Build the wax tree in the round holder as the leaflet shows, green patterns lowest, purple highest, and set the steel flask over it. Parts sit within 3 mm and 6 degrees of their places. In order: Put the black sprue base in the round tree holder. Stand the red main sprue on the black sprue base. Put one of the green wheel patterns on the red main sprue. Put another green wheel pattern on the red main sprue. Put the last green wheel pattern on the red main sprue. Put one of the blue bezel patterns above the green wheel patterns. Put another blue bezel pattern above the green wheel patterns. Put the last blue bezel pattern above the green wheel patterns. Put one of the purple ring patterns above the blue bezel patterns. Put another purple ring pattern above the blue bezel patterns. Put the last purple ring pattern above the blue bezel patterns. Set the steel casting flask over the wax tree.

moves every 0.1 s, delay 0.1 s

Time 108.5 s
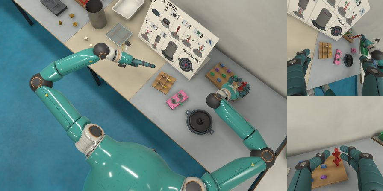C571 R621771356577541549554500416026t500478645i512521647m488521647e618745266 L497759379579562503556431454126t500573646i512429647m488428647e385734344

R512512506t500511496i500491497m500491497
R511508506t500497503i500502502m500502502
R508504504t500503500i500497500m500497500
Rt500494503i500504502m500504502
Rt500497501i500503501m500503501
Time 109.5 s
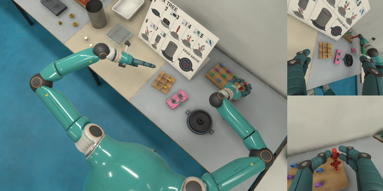C571 R627778359578541548553500415018t500482645i512517647m488517647e618748266 L497759379579562503556431454126t500573646i512429647m488428647e385734344

Rt500504501i500497500m500496500
Rt500502499i500498499m500498499
Rt500505498i500496498m500495498
Rt500506497i500494498m500494498
Ri500495498m500495498
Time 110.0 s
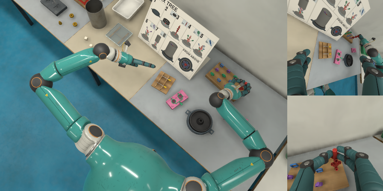C571 R627778359578541548553500415008t500487645i512511646m488512646e618748266 L497759379578562503556431454126t500573646i512429647m488428647e385734344

Rt500506498m500495498
hold
Ri500496499
R500496500
R500491500
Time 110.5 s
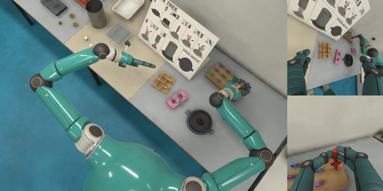C571 R627778359578541548553500415007t500487645i512511646m488511646e618748266 L497759379578562503556431454126t500573646i512429647m488428647e385734344

R500484500
R500479500
R500475499500498499500
R498473498500494499500
R493477493500485500500
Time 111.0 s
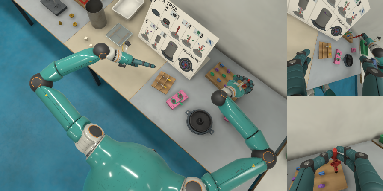C571 R627767358577540550555500416007t500487645i512511646m488511646e619744265 L497759379579562503556431454126t500573646i512429647m488428647e385734344

R488481487500477500500
R483486481500472500500
R478490478500469500500
R474493477500468500500
R472494475500467500500
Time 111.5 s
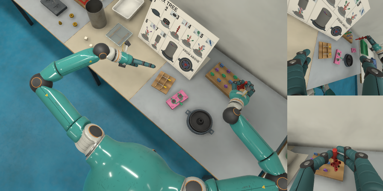C571 R617759351547540579586499449007t500487645i512511646m488511646e625736242 L497759379579562503556431454126t500573646i512429647m488428647e385734344

R471496474500467500500
R472497475500468500500
R477498480500474501500
R484498486500481501500
R487499489500484500500
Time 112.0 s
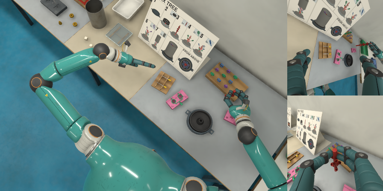C571 R602757339501541591600500499007t500487645i512511646m488511646e622726215 L497759379579562503556431454126t500573646i512429647m488428647e385734344

R488499489500485500500
R489499489500486500500
R489500491500487500500
R489501492500488500500
R489501492500488500500
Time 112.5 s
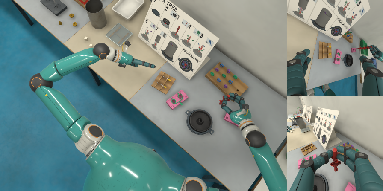C571 R595757333477541588597500525007t500487645i512511646m488511646e619723209 L497759379579562503556431454126t500573646i512429647m488428647e385734344

R490500491500488499500
R488500490500487499500
R483501487499482500500
R479501485499476500500
R476502483500472500500
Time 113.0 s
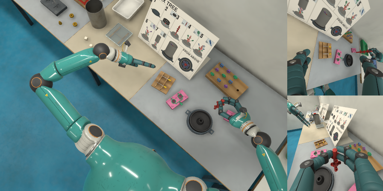C571 R588757327454542579586500550007t500487645i512511646m488511646e619722207 L497759379579562503556431454126t500573646i512429647m488428647e385734344

R475504482501470500500
R478505484500472500500
R484506488500477500500
R488508491500480500500
R490511494500483500500e508519520
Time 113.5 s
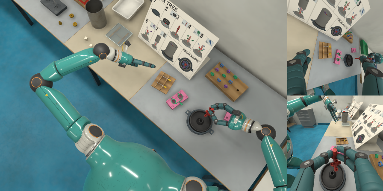C571 R576760318423541549553500585007t500487645i512511646m488511646e622726215 L497759379578562503556431454126t500573646i512429647m488428647e385734344

R493515497500486500500e508526518
R498517498499492500500e505522511
R500513499500497500500e503515505 Le500497499
R500507499
R500503500
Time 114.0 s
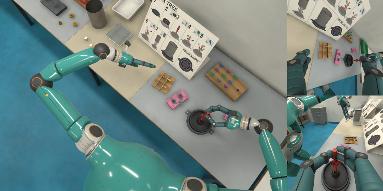C571 R574766316416541535538500593007t500487645i512511646m488511646e625736222 L497759379579562503556431454126t500573646i512429647m488428647e385734344

hold
hold
hold
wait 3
R500502498
R500504497501501500500e500504494
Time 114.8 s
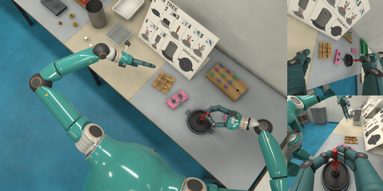C571 R573767316416541535538500592007t500487645i512511646m488511646e625737222 L497759379579562503556431454126t500573646i512429647m488428647e385733344

R500505497501502499500e500507493
R500506498
R500506499500501500500
R500506500
R500506500e501507499
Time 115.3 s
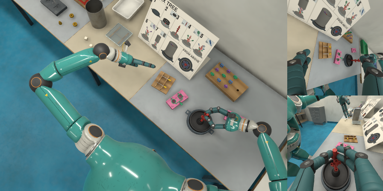C571 R573770315417541537540499592007t500487645i512511646m488511646e625738220 L497759379579562503556431454126t500573646i512429647m488428647e385733344

R500506500
R500506500
R500506500
R500506500
R500506500e500508501
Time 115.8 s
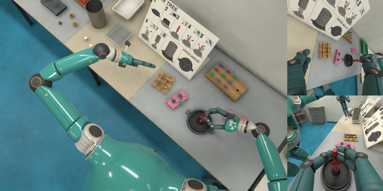C571 R573773315417541537540499592007t500487645i512511646m488511646e625741220 L497759379578562503556431454126t500573646i512429647m488428647e385733344

R500505500e500510500
R500505500
R501505500
R500508500
R500500500
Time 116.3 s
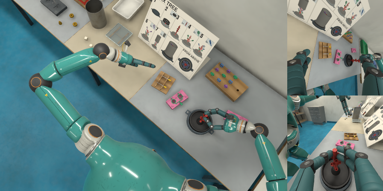C571 R573776315417541537540499592007t500487645i512511646m488511646e625744220 L497759379578562503556431454126t500573646i512429647m488428647e385733344

hold
Ri500495498m500497499
hold
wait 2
Rt500505498i500496498
Rt500502499i500498499m500499499
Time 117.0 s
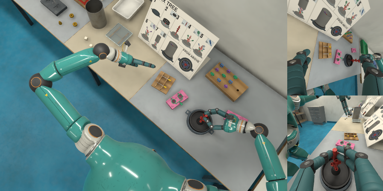C571 R573776315417541537540499592007t500487645i512511646m488511646e625744220 L497759379579562503556431454126t500573646i512429647m488428647e385733344

Rt500499500i500501500m500501500
Rt500498500i500502500m500502500
Rt500497500i500503500m500503500
Rt500496500i500504500m500504500
Rt500493500i500509500m500508500
hold
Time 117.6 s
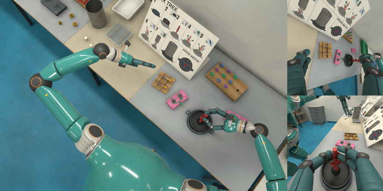C571 R573776315417541537540499592013t500484645i512514646m488514646e625744220 L497759379579562503556431454126t500573646i512429647m488428647e385733344

Rt500495500m500506500
hold
hold
hold
R501499499
R506493497
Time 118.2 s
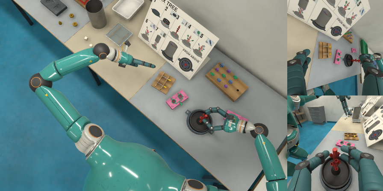C571 R573776315417541537540499592028t500477645i512522646m488522646e625744220 L497759379579562503556431454126t500573646i512429647m488428647e385733344

R513487494
R518483493499502499500e498491490
R520482495497505498500e497489488
R517486505493513494500e496482491
R513491518489521490500
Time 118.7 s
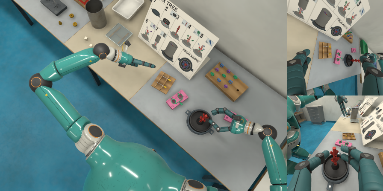C571 R579770313418543538542499591028t500477645i512522646m488522646e624740216 L497759379579562503556431454126t500573646i512429647m488428647e385733344

R508496528489526489500
R505501534490527490500
R504504538491528490500
R502505540493528491500
R500506541494528492500
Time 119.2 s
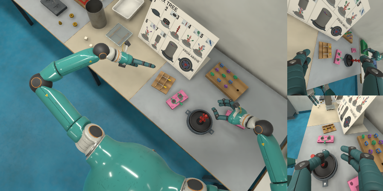C571 R586769328452565558579503562028t500477645i512522646m488522646e625736220 L497759379578562503556431454126t500573646i512429647m488428647e385733344

R499508543495529492500
R500510548497532491500
R500512552498535490500
R500515556500538489500
R499517558503541489500e468513585
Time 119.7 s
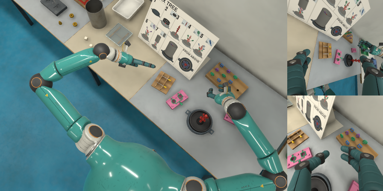C571 R588773353499574567599491510028t500477645i512522646m488522646e624742250 L497759379578562503556431454126t500573646i512429647m488428647e385733344

R498519552506539489500e459511579
R498521544508535488500
R499526531507528490500
R499525519506521492500e468513534
R500522508504513495500e481508518
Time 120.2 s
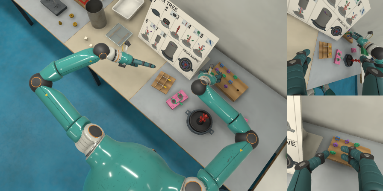C571 R589782378554562557582477448028t500477645i512522646m488522646e605750287 L497759379578562503556431454126t500573646i512429647m488428647e385733344

R500516502
R500510500500501499500
hold
hold
hold
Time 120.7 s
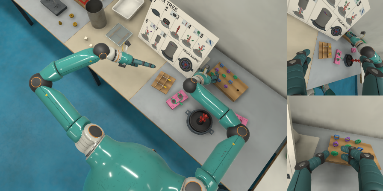C571 R589789380563557552574475438028t500477645i512522646m488522646e599752291 L497759379578562503556431454126t500573646i512429647m488428647e385733344

hold
R504505502
R507511504
R507514505
R506512505
R505510504
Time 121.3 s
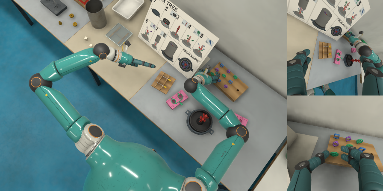C571 R591792381563558552574475438028t500477645i512522646m488522646e599754291 L497759379578562503556431454126t500573646i512429647m488428647e385733344

R504508503
hold
hold
hold
Rt500504500i500495500m500496500
